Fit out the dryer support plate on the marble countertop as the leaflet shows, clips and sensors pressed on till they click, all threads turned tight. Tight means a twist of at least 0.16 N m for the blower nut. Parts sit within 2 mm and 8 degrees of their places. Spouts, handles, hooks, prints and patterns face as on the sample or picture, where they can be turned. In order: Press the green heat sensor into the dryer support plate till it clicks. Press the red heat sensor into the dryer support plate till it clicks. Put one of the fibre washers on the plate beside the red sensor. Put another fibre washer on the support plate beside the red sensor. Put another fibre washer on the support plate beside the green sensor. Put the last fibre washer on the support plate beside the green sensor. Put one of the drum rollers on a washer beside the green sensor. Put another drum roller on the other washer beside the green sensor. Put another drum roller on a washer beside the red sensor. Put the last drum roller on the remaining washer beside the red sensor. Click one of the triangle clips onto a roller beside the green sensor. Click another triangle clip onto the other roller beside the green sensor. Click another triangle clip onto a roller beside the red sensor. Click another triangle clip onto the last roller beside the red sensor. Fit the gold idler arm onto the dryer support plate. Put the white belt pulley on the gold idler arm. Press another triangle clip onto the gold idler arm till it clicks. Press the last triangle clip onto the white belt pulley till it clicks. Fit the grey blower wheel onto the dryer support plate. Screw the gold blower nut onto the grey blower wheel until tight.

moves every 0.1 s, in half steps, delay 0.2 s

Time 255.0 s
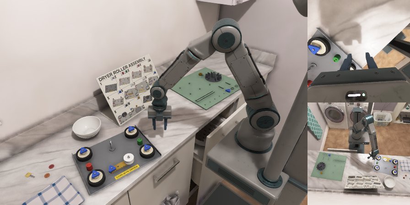C537 R505689447499600498600501496042e565566432

R587500579
R585500579500504500500
R585500579500506500500
R584500580
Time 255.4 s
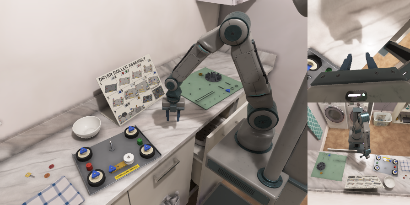C537 R523689463500600499600500492042e573562438

R586500581501504498500
R587500579501506498500
R585500579
R585500579500504500500
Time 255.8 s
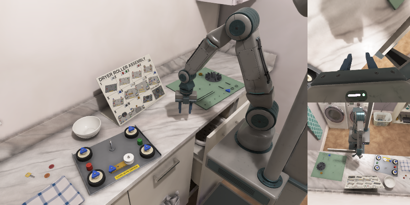C537 R538689477499600499599500490042e581560444

R584500580500506500500
R584500580501506498500
R585500579501504498500
R585500579501504498500
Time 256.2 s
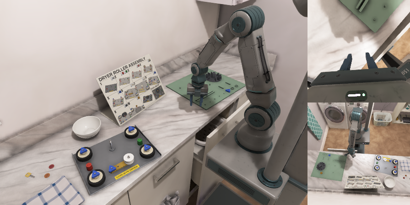C537 R558689496499600499599500485042e587560450

R584500580500506500500
R584500580502506501500e529512546
R584500580503504499500e531514547
R587500579501504498500
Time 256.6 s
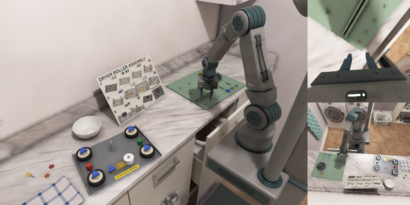C537 R575689512500600499598500482042e591562458

R584500580500506500500
R584500580500506500500
R585500579501504498500
R585500579503504499500
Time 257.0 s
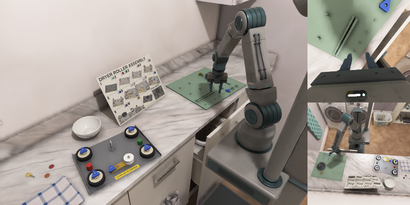C537 R590689526500600499598500479042e597566468

R584500580503506499500
R583510578500506500500
R575522572500504500500
R550538549
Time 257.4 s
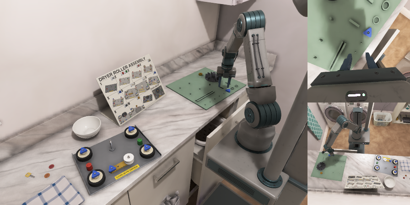C537 R608689542500600500597500476042e603571479

R524544524
R506538505
R500522500
R498510499
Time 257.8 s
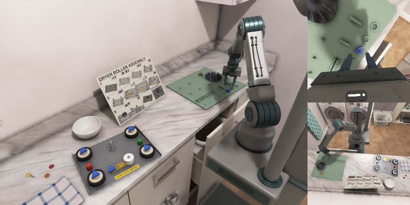C537 R621695555500600499596500474042e608580489

R498502499
hold
hold
hold
